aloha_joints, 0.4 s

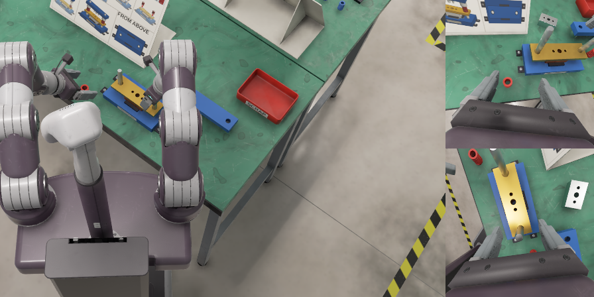R joints -2 40 19 104 78 12 61, 482 -129 116, 23 21 -95, 71 -71 2, 76. L joints 4 52 21 93 109 38 18, 538 93 97, 42 -56 -72, -80 -59 0, 83. Torso joints 829. Base. Camera -513 -107 1802, 43 -12 -89, -6 -99 11
[0.072, 0.905, 0.368, 1.631, 1.894, 0.664, 0.318, 0.88, -0.032, 0.690, 0.339, 1.815, 1.356, 0.214, 1.059, 0.81, 0.829, 0.000, 0.000, 0.000]

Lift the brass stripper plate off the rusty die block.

[0.058, 0.829, 0.403, 1.699, 1.962, 0.657, 0.276, 0.92, -0.168, 1.011, -0.168, 1.835, 0.285, 0.350, 2.193, 0.84, 0.829, 0.000, 0.000, 0.000]
